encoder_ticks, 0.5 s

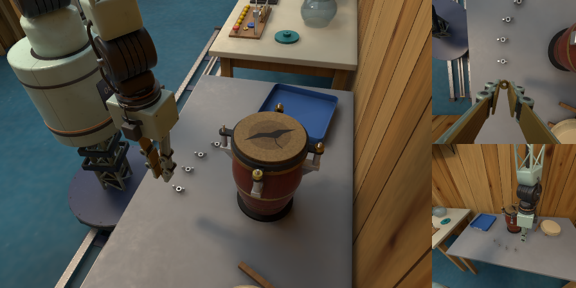R joints 44 39 132 3 9 61, 435 -384 851, 0 1 -100, 95 -31 0, 19. Torso joints 143. Base. Camera 678 -871 1470, -13 68 -72, 99 13 -7
2545,2493,3552,2083,2151,2746,19,143,0,0,2048

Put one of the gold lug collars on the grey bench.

2567,2579,3560,2091,2054,2567,10,143,0,0,2048
